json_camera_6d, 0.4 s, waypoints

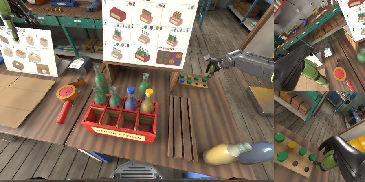R 452 -107 746, 0 62 78, 25 -76 60, 25, tips 15 19 125, 15 75 126, 7 44 74, -10 40 66, -21 39 59. L -386 -219 405, 0 62 78, 1 78 -62, 96, tips 15 12 123, 21 -106 124, 4 -106 125, -13 -107 122, -28 -104 102. Base. Head 0 52. Camera 599, 0 -62 -79
{"right": {"position": [0.452, -0.107, 0.746], "rotation": [-0.967, -0.199, 0.159, 0.255, -0.759, 0.600], "gripper": 0.025, "thumb": [0.015, 0.019, 0.125], "index": [0.015, 0.075, 0.126], "middle": [0.007, 0.044, 0.074], "ring": [-0.010, 0.040, 0.066], "little": [-0.021, 0.039, 0.059]}, "left": {"position": [-0.386, -0.219, 0.405], "rotation": [1.000, -0.006, 0.001, 0.005, 0.783, -0.622], "gripper": 0.096, "thumb": [0.015, 0.012, 0.123], "index": [0.021, -0.106, 0.124], "middle": [0.004, -0.106, 0.125], "ring": [-0.013, -0.107, 0.122], "little": [-0.028, -0.104, 0.102]}, "base": [0.000, 0.000, 0.000], "head": [0.001, 0.901]}

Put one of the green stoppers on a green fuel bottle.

{"right": {"position": [0.450, -0.108, 0.746], "rotation": [-0.966, -0.197, 0.167, 0.258, -0.758, 0.599], "gripper": 0.025, "thumb": [0.015, 0.018, 0.125], "index": [0.015, 0.075, 0.126], "middle": [0.006, 0.044, 0.074], "ring": [-0.010, 0.040, 0.066], "little": [-0.021, 0.039, 0.059]}, "left": {"position": [-0.387, -0.218, 0.405], "rotation": [1.000, -0.007, 0.000, 0.005, 0.783, -0.622], "gripper": 0.096, "thumb": [0.015, 0.012, 0.123], "index": [0.021, -0.106, 0.124], "middle": [0.004, -0.106, 0.125], "ring": [-0.013, -0.107, 0.122], "little": [-0.028, -0.104, 0.102]}, "base": [0.000, 0.000, 0.000], "head": [-0.001, 0.899]}
